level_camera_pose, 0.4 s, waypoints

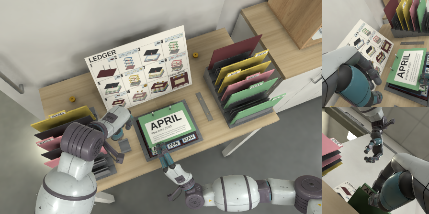R -4 1039 240, -42 2 91, -23 -97 -9, 0, tips 23 47 154, 28 68 154, 8 64 152. L -138 857 262, 0 100 0, -38 0 -93, 13, tips 21 -41 153, 33 -75 154, 9 -75 155. Base. Camera 1114, -1 93 38, 100 1 0
R499760310458502591477403491000t500500500i500500500m500500500 L465714315500600500462500407013t500500500i500500500m500500500 B500500500

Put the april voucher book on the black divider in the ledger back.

R499765310458517589471404505000t503532487i501481492m500489494 L465714315500600500462500407014
